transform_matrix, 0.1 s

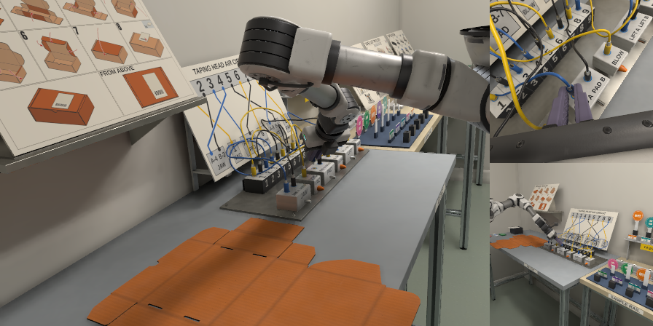R 676 -301 87, 51 -49 -70, -68 -73 2, 10. Base. Camera 219 797 458, 50 -81 -30, -86 -50 -9
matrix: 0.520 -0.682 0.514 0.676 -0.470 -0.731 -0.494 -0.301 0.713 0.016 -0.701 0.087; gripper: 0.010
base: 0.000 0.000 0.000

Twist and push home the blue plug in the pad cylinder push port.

matrix: 0.514 -0.682 0.520 0.676 -0.470 -0.731 -0.494 -0.301 0.718 0.010 -0.696 0.085; gripper: 0.000
